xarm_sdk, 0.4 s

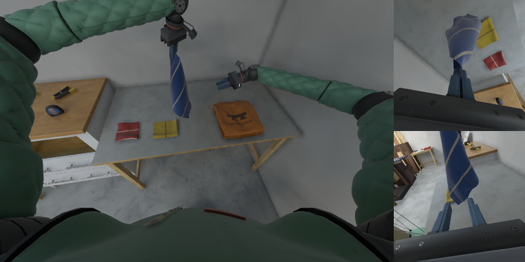R 838 -135 1077, -12 93 -34, 99 13 0, 34. L 815 113 1265, 20 21 -96, -77 63 -2, 2. Base. Head 0 53. Camera 142 -2 1554, 60 0 -80, 0 -100 0
right.set_servo_cartesian([837.6, -134.9, 1077.4, -179.8, -70.3, 97.1])
right.set_gripper_position(266)
left.set_servo_cartesian([815.4, 113.3, 1264.5, -178.5, 16.6, -129.0])
left.set_gripper_position(16)
base.move(0.0, 0.0, 0.0)
head.move(0.0, 52.7)

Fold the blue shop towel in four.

right.set_servo_cartesian([837.4, -134.9, 1077.5, -179.8, -70.3, 97.0])
left.set_servo_cartesian([808.6, 107.1, 1263.0, -177.2, 23.6, -142.6])
left.set_gripper_position(33)
head.move(-0.1, 52.6)
